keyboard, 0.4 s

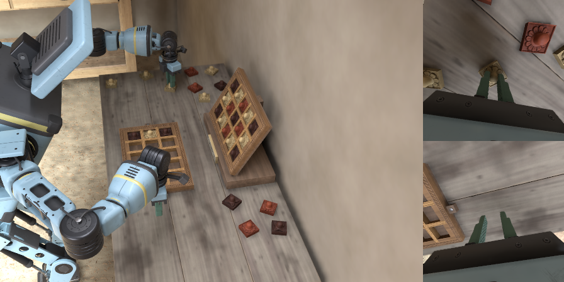R -137 1157 998, 0 100 -1, 22 -1 -98, 30. L -147 1207 1771, 1 100 0, 58 0 -81, 17. Base. Camera 1238, 2 66 75, 100 -3 0

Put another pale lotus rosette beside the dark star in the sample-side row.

L> d2 r56 s29 q1 x17
